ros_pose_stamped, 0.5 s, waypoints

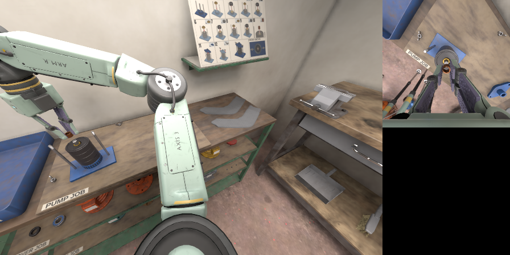R 573 373 198, 0 0 -100, 89 -45 0, 16. Base. Camera 239 -7 486, 74 -7 -67, -9 -100 0
pose: {position: {x: 0.5729, y: 0.3729, z: 0.1979}, orientation: {x: 0.851, y: 0.525, z: 0.002, w: 0.001}}
gripper: {position: 0.0157}
base: {forward: 0.0000, left: 0.0000, turn_left: 0.000}

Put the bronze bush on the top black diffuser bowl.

pose: {position: {x: 0.5729, y: 0.3735, z: 0.1676}, orientation: {x: 0.854, y: 0.521, z: 0.005, w: -0.003}}
gripper: {position: 0.0000}
base: {forward: -0.0001, left: 0.0000, turn_left: 0.000}
